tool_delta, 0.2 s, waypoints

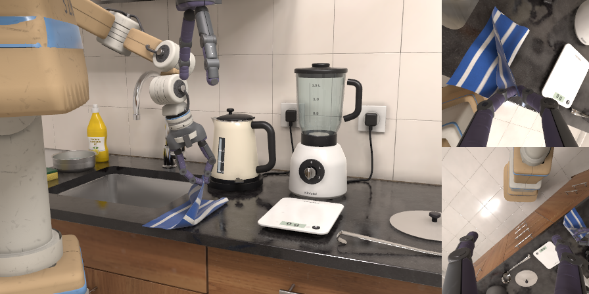R -37 33 725, 0 100 0, -34 0 94, 126, tips 0 -74 146, 0 74 147. L -52 305 1096, 28 94 19, 95 -30 12, 0, tips 0 9 148, 0 -4 147. Camera 1280, 0 20 98, 100 2 0

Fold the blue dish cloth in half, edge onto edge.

R500500500500500500500 L500499500500500499501t500471483i500536475
